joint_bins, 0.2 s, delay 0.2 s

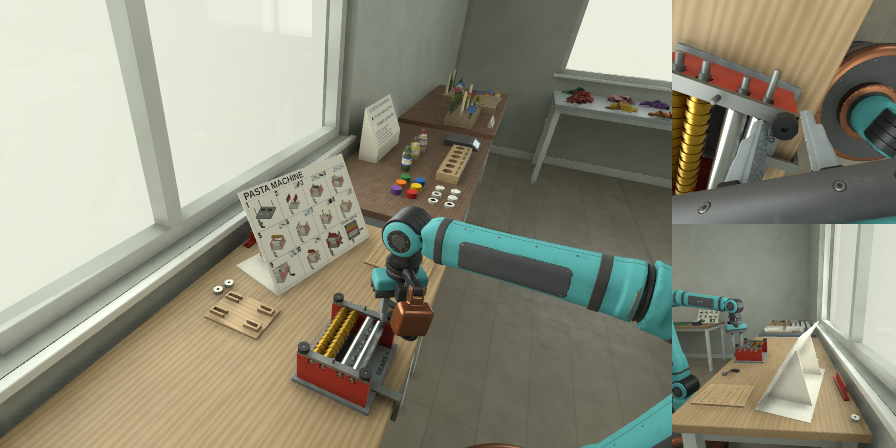R joints 9 -17 114 0 83 -134, 480 -69 114, 0 0 -100, -83 -56 0, 34. Base. Camera 358 576 740, 34 -78 -53, -90 -43 6

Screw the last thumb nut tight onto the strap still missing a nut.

128 128 128 127 128 124 0 128 128 128
